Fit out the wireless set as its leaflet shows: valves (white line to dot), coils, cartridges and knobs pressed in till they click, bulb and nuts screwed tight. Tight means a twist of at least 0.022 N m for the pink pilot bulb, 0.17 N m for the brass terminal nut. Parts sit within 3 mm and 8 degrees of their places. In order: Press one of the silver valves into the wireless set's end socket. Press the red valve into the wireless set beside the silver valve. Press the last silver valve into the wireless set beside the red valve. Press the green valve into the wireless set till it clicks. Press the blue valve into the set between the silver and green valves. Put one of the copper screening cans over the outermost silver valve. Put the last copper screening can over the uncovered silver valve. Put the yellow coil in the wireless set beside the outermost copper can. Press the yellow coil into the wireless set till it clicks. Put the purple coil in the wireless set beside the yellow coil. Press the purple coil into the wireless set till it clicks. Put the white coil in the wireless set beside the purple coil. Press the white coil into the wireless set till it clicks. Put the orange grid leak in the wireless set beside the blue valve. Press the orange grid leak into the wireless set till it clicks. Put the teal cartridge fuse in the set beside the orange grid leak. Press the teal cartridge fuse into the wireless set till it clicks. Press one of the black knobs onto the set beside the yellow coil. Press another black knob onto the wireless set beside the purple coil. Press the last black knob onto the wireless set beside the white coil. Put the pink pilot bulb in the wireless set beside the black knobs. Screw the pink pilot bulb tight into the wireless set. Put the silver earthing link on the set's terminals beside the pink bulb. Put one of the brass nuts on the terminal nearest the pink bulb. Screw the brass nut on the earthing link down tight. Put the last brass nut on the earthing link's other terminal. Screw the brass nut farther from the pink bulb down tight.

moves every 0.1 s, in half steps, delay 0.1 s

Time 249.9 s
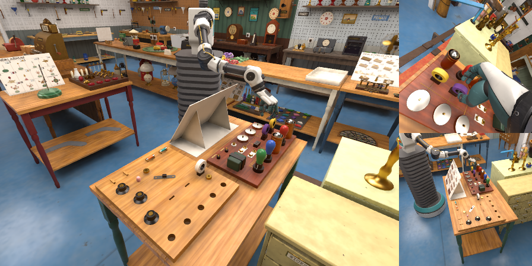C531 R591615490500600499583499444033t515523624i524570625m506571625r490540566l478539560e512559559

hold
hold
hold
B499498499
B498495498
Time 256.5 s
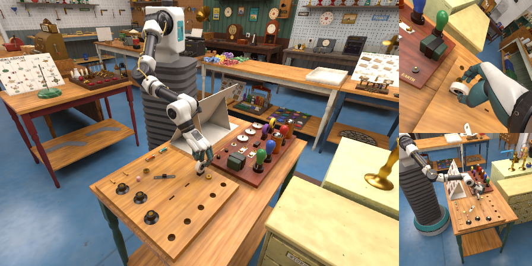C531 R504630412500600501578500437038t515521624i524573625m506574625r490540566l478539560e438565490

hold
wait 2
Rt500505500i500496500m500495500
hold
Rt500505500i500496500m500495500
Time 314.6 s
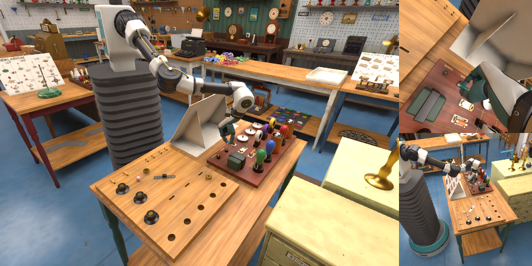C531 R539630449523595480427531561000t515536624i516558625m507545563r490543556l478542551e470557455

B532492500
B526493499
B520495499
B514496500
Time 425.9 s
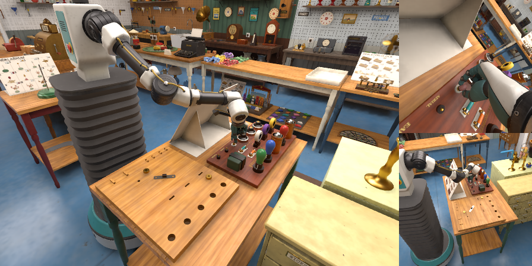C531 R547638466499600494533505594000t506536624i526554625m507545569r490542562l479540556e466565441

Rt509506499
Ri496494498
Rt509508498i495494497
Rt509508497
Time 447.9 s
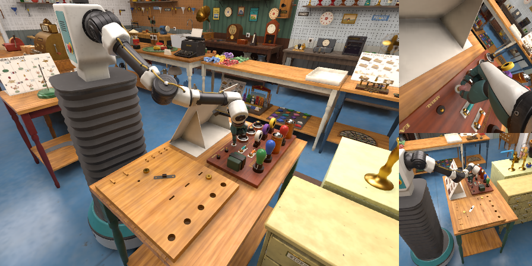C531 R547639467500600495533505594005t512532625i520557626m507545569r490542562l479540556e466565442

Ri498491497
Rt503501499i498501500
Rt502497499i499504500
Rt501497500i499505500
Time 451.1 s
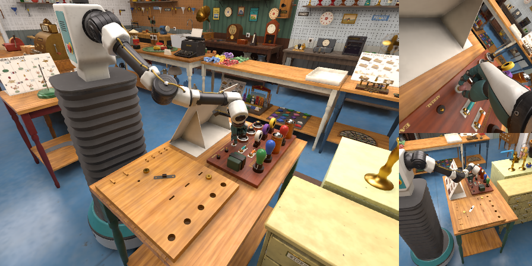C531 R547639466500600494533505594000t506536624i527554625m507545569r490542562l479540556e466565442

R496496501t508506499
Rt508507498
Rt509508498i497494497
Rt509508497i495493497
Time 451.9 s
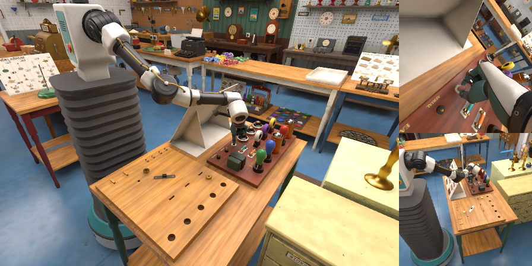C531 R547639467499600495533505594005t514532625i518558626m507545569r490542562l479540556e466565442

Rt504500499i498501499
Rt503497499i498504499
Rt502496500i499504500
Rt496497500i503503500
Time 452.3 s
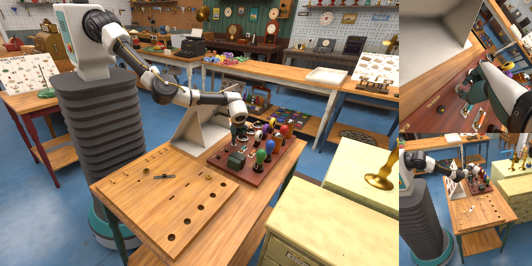C531 R547639466499600495533505594008t517530624i516561625m507545569r490542562l479540556e466565442

Rt491500500i509500500
Rt488504500i512496500
Rt490506500i510495500
Rt496507500i503493500
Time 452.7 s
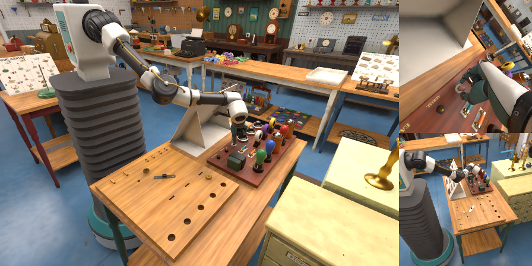C531 R547639466500600495533505594008t507530624i527560626m507545569r490542562l479540556e466565442

Rt503509499i497491498
Rt507511498i494489497
Rt509507499i496493498
Ri496494498
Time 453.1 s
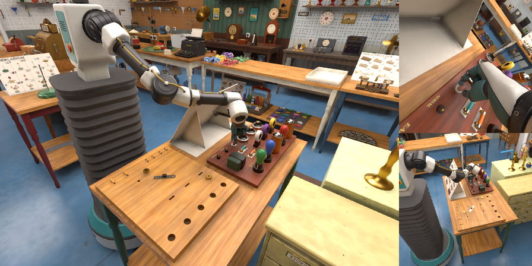C531 R547639466500600495533505594000t506536624i526554625m507545569r490542562l479540556e466565442

Rt509506499
Ri496494497
Rt510507498i495494497
Rt511508497i495494497
Ri495493497
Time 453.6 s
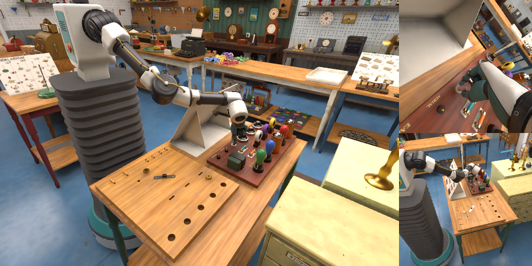C531 R547639466499600495533505594001t507534624i523555625m507545569r490542562l479540556e466565442

Rt512509497i496493497
hold
Rt505510498
Rt501503499i499499499
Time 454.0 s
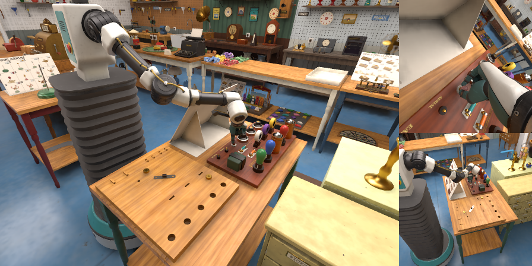C531 R546639467499600495532505595002t517533624i517555625m507545569r490542562l479540556e466565442

Rt500496500i498506501
Rt500494500i498508501
Rt499495500
hold
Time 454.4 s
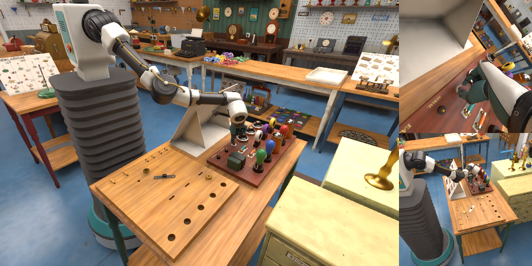C531 R547639466499600495533505594008t519530624i515561626m507545569r490542562l479540556e466565442

Rt499499500i501501500
hold
Ri500501500
Rt498501500i499502500m500500502r500499503l500500501
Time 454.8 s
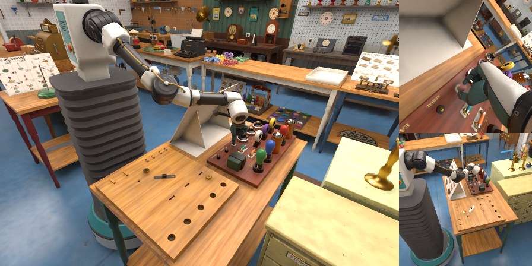C531 R547639466500600495533505594011t518528624i516563626m507545569r490542562l479540556e466565442

Rr500498504l500500502
Rt498497500i499505500m499500502
Rt499492500i500509500m499500502l500500502
Ri500508500
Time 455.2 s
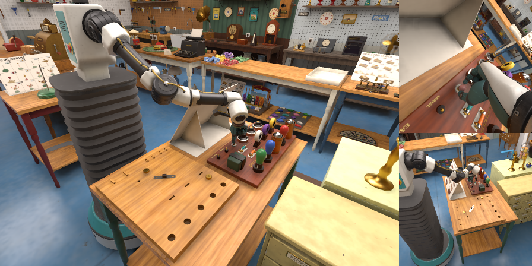C531 R547639466500600495533505594013t516528624i515566626m506545571r490540565l478540558e466565442

Rm500499501l500499501
Rm500499501
hold
Rm500499501
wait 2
R496494501
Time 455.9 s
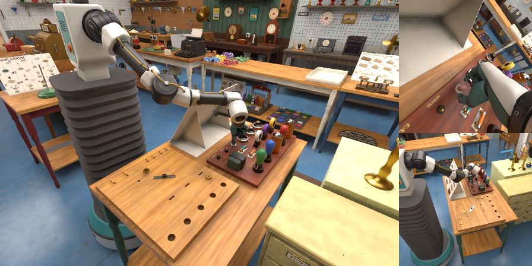C531 R547639466500600495533505594023t515520624i515574626m506543574r490540566l478539559e466565442

hold
R498478501
R498460501
R498446501
R496446501
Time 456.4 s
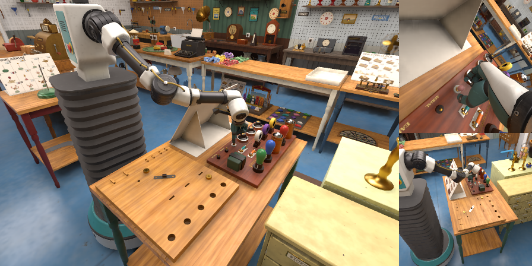C531 R548636466500600494533505594023t515520624i515574626m506543574r490540566l478539559e466564439

R496460501
R496480501
hold
hold
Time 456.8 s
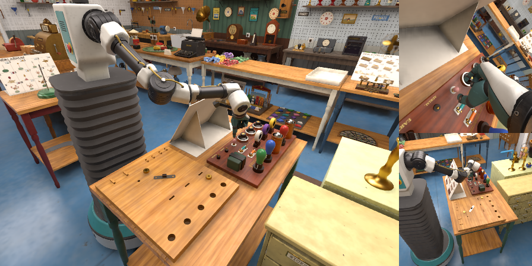C531 R547628466500600494533505594023t515520624i515574626m506543574r490540566l478539559e465561434

hold
hold
B496502493
B487506479
B477511462
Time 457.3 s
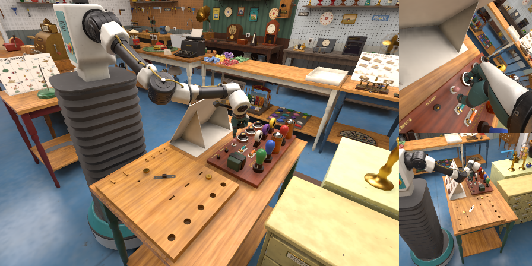C531 R547629465499600494533506594023t515520624i515574626m506543574r490540566l478539559e464561434

B469515448
B463519439
B460520435
B461520435
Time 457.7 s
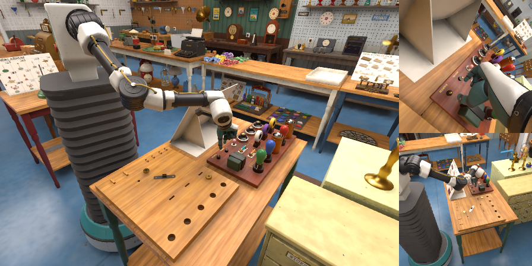C531 R525629437499600495547505588023t515520624i515574626m506543574r490540566l478539559e438561417

B464518440
B471515451
B480510465
B490505483
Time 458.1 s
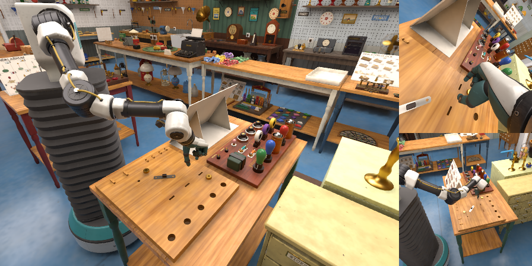C531 R492628408498600495562505579023t515520624i515574626m506543574r490540566l478539559e405561405

hold
hold
hold
hold
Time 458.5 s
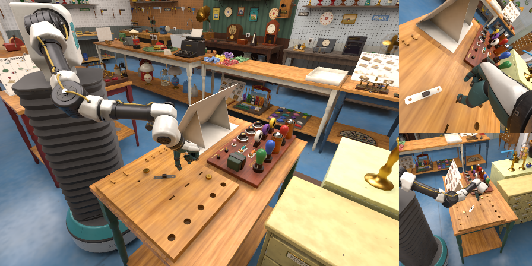C531 R488629404498600495564505577023t515520624i515574626m506543574r490540566l478539559e400562404

hold
hold
hold
hold
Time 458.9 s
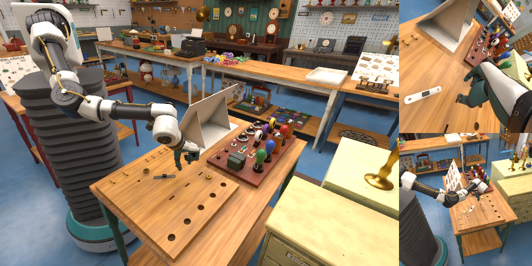C531 R488628404498600495564505577023t515520624i515574626m506543574r490540566l478539559e399561403

hold
hold
R482498504500484500500t500502500i500497500
R468500506498470501500t500504500i500495500
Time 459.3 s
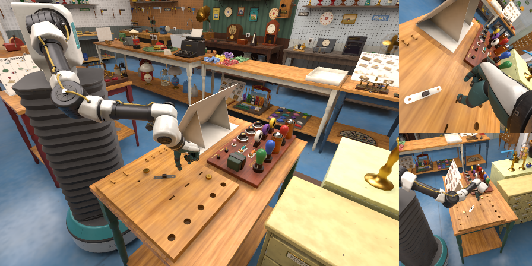C531 R488629404498600495564505577023t515520624i515574626m506543574r490540566l478539559e399561403

R462500506496462501500t500504500i500495500
R460500507498460501500t500499500i500499499
R460500507498460501500t500504500i500495499m500500499l501500500
R462502506499462503500t500502500i499499500m500501500
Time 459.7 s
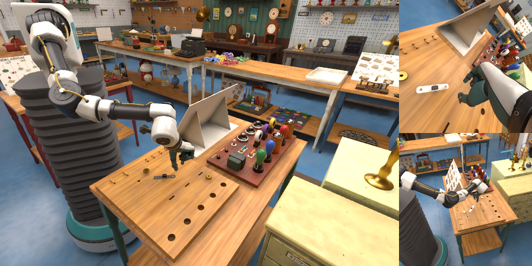C531 R481629405499600493544507589017t515524624i516569625m506543574r490540566l478539559e398560402

R462502506497462503500t500503500i500497500
R462502506497460503500t500499500i500501500m500500501
R460500505498460501500t500500501
R462500506499462503500t500500501
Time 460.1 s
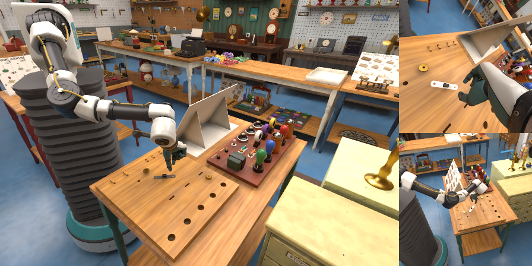C531 R474631406500600491518509598015t515526624i516567625m506544574r490540566l479539559e398560402

R461502504497462503500t500501500
R466502507499466503500
R476500504498478501500
hold
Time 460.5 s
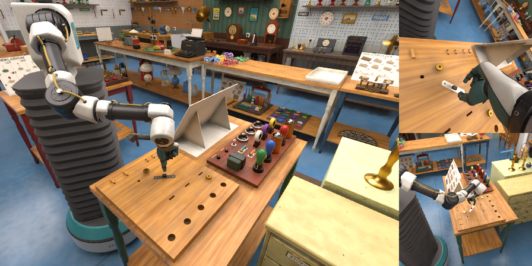C531 R467632407501599490492510599014t515526625i516568625m506543575r490540566l479539559e396561401

hold
hold
hold
R499516503
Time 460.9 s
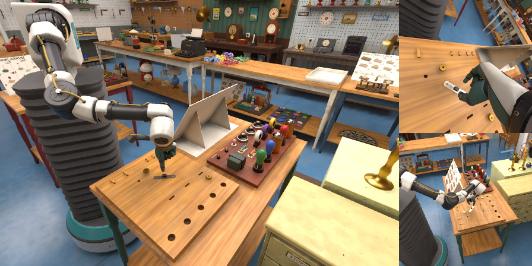C531 R466632407501599489488511599014t515526624i516568625m506543575r490540566l479539559e396561401

R499536503
R497546503
R499540503
R498534501
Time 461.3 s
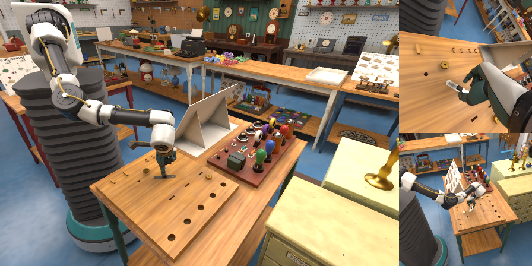C531 R466639407501599490488510599014t515526624i516568625m506543575r490540566l479539559e398564405

R499526503
R498514501500500500500
hold
Ri499501501
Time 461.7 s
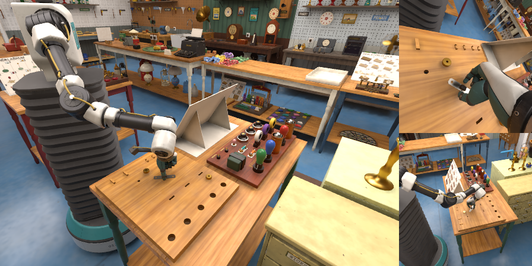C531 R466644407501600490488510599014t515526624i516567625m506543575r490540566l479539559e400567409

hold
R498500501
Rt500505500i500496500
hold
Rt500505500i500495500
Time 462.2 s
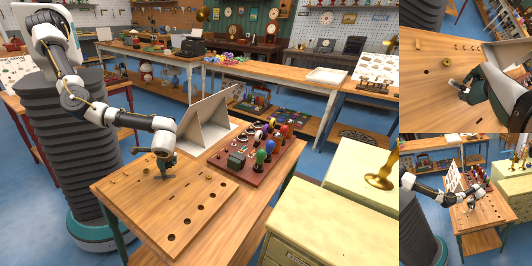C531 R466644407501600490488510599011t515529624i515566625m506543574r490540566l479539559e401567410

Rt500504500i500495500
Rt500504500i500495500
Rt500504500i501494500
Rt500505500i501494500
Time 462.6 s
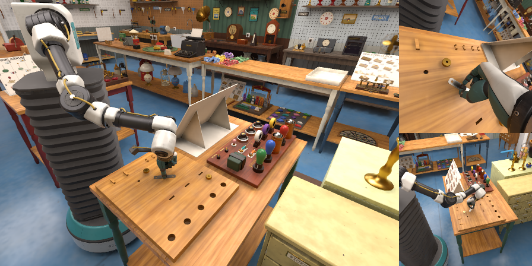C531 R466644407501600490488510599004t515534625i515562626m506543574r490540566l479539559e401567410

Rt500505500i501493500
Rt500502499i500496498
Rt500506498i501492497m500500498r500500499l500500499
Rt501510496i502488495m500500497r500500497l500500497
